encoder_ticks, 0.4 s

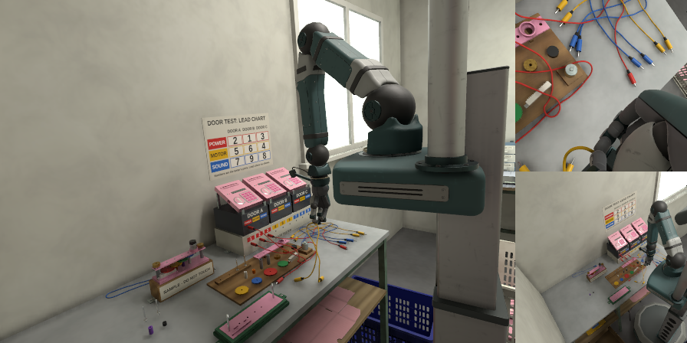R joints 27 42 141 0 65, 308 -87 166, -1 62 -79, -6 -78 -62, 0, tips 18 38 106, 19 51 108, 7 44 65. Torso joints 824. Camera -76 733 527, 58 -79 -18, -81 -57 -10
2359,2521,3657,2045,2787,0,18,38,106,19,51,108,7,44,65,824

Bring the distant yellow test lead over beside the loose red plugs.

2459,2721,3703,1542,2722,0,18,42,105,20,46,105,7,44,65,823
